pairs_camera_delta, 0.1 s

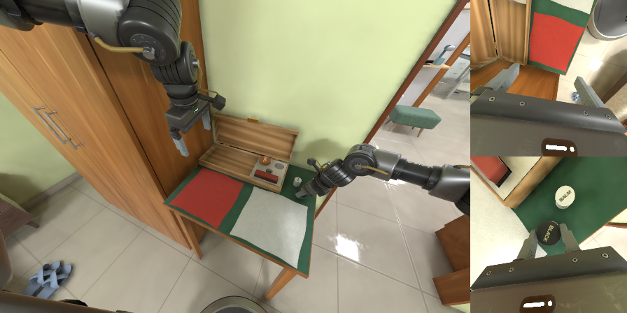R 301 157 697, -22 49 84, 82 -37 43, 44. L -116 -55 471, 1 61 79, -43 72 -55, 110. Base. Camera 617, 0 -75 -66

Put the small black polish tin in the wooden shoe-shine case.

R: position x=-2 y=-36 z=-27 rotation rx=+0.1 ry=+0.0 rz=+0.0 grip=-10 | L: position x=+0 y=+0 z=+0 | base forward=+0 left=+0 turn_left=+0.0
